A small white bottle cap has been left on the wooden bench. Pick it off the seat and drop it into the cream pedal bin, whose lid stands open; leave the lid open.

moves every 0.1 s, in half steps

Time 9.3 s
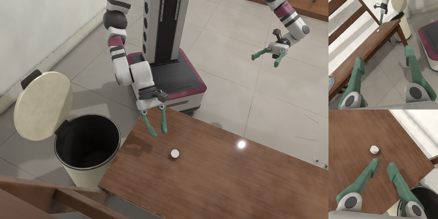C552 R513658347533565432410501457023e466609436 L631646445426520436444534576100e632594504

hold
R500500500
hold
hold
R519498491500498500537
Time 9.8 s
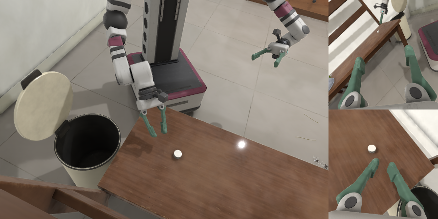C552 R513659347533565432410501457023e466609436 L631646445426520436444534575100e632594504

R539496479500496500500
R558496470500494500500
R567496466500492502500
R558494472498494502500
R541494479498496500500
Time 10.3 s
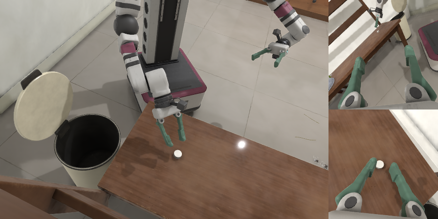C552 R528657339536565433412500452038e477608426 L631646445426520436444534576100e632594504

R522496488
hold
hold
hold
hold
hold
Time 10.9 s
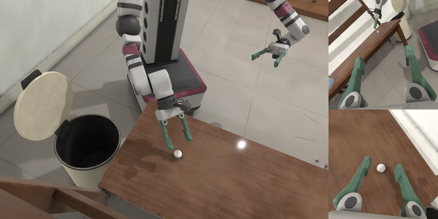C552 R530657338537565433412500452060e479607425 L631646445426520436444534576100e632594504

R500506500 L500504500
R500516500e500516498 L500516500e500516500
R500526500e498530500 L500528500e501530504
R500528500e498532500 L500528500e501530504
R500516500e500518500 L500516500e500518502
